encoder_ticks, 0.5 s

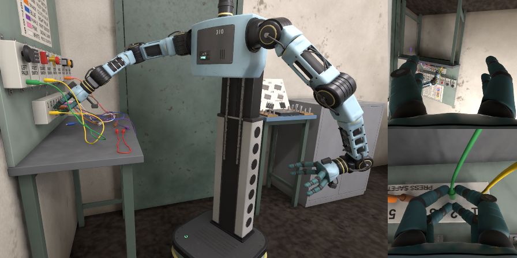R joints 71 69 -96 99 24 -53 -1, 592 -430 946, 69 -34 -64, 46 89 1, 7, tips 18 -12 130, 19 11 130, -19 5 129, -19 -6 129. L joints -14 50 -118 43 67 98 -97, 3 365 724, 64 -67 -39, 68 72 -12, 112, tips 19 66 131, 19 -66 131, -19 -66 131, -19 66 131. Torso joints 760. Base. Camera 844 626 1101, -69 -69 -24, -71 70 2
2861,2830,956,3171,2317,1448,2040,7,18,-12,130,19,11,130,-19,5,129,-19,-6,129,1894,2619,707,2535,2805,3158,941,112,19,66,131,19,-66,131,-19,-66,131,-19,66,131,760,0,0,2048

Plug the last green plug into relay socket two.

2811,2826,958,3183,2125,1436,2180,0,18,-10,132,19,10,131,-19,10,132,-19,-10,132,1894,2620,707,2535,2805,3158,941,112,19,66,131,19,-66,131,-19,-66,131,-19,66,131,760,0,0,2048
